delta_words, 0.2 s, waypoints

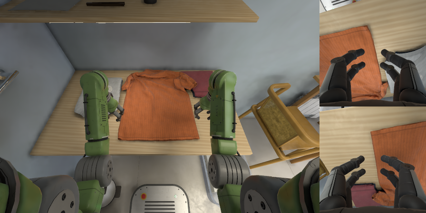R 232 604 377, 0 100 4, -100 -1 8, 38, tips 18 -27 147, 18 27 147, -18 27 147, -18 -27 147. L -242 604 373, -1 100 5, -97 -2 25, 38, tips 18 27 147, 18 -27 147, -18 -27 147, -18 27 147. Base. Head 0 54. Camera 751, 0 81 58, 100 0 0

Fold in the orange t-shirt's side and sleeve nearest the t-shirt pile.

R left 5 down 35 near 26 tipnear 2 ccw 3 close 1t500500500i500500500m500501500r500500500 L right 8 down 35 near 27 tipnear 2 ccw 8 open 1t500500500i500500500m500501500r500500500
